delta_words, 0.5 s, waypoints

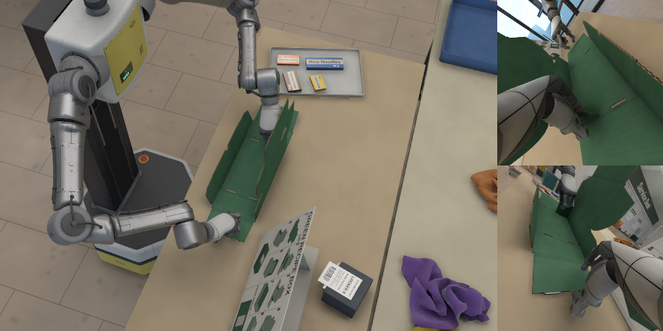R -57 1693 858, 18 97 14, 78 -23 58, 30, tips 14 19 122, 16 82 124, 6 47 81, -11 44 71. L 99 1676 1216, 28 96 -6, 21 0 98, 0, tips 17 -36 120, 21 -50 119, 7 -48 67, -11 -47 60. Base. Camera 1713, 1 83 55, 100 -1 0

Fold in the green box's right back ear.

R right 2 down 2 away 1 tipaway 0 open 1t500500500i500500500m500500500r499500500 L right 1 down 15 away 2 tipleft 1t502474491i504519487m500501501r500501500 B500500500
